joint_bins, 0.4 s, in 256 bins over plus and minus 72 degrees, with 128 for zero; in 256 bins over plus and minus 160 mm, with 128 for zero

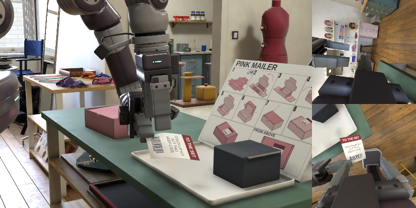R joints -45 17 51 61 -4 46 42, 392 124 199, 9 1 -100, 10 -100 0, 94. L joints 36 32 79 46 -123 -88 -70, 376 185 147, 10 -96 -25, -2 25 -97, 0. Torso joints 847. Base. Camera 324 -603 357, 9 98 -18, 100 -9 0

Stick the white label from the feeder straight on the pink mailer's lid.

128 129 127 127 128 129 128 255 128 129 127 127 128 128 128 0 128 131 141 130
